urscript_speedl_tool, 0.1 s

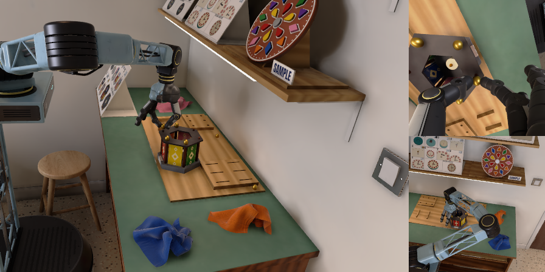R -101 574 1227, 0 100 0, -98 0 20, 12, tips 0 -19 176, 30 95 176, 0 16 178, -30 95 176. Base. Camera 748, 5 45 89, 99 -12 0

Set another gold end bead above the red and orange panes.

speedl(in_tool([0.001, -0.001, 0.016, 0.00, 0.00, 0.00]), a=5)
rq_move(255)
set_thumb([0.000, 0.000, 0.000])
set_index([0.000, 0.000, 0.000])
set_middle([0.000, 0.000, 0.000])
set_ring([0.000, 0.000, 0.000])
set_base([0.000, 0.000, 0.00])
